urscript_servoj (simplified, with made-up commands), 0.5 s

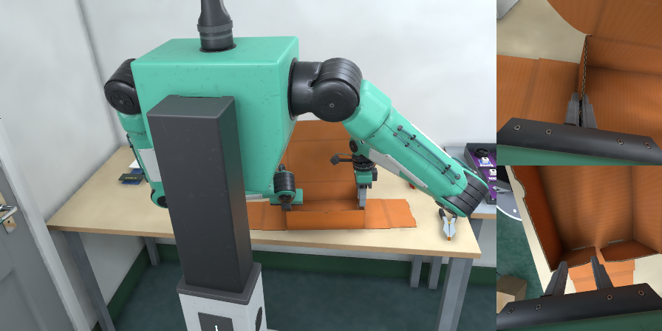R joints 9 48 -38 112 44 -90 -58, 408 -306 93, -4 -1 -100, 99 16 -4, 40. L joints 15 8 -75 94 -19 -87 84, 401 -51 36, 57 10 -82, 16 -99 -1, 3. Torso joints 824. Base. Camera -790 -344 925, 82 29 -50, 29 -95 -9
right: servoj([0.1587, 0.8331, -0.6563, 1.9615, 0.7595, -1.5636, -1.0110])
right: rq_move(162)
left: servoj([0.2641, 0.1351, -1.3102, 1.6459, -0.3234, -1.5255, 1.4693])
left: rq_move(248)
set_torso([0.824])
set_base([0.000, 0.000, 0.0000])

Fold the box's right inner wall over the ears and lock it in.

right: servoj([0.1180, 0.8705, -0.4009, 1.8507, 1.0339, -1.6126, -0.7540])
right: rq_move(255)
left: servoj([0.2644, 0.1354, -1.3166, 1.6447, -0.3275, -1.5227, 1.4658])
left: rq_move(255)
set_base([0.000, 0.000, 0.0006])
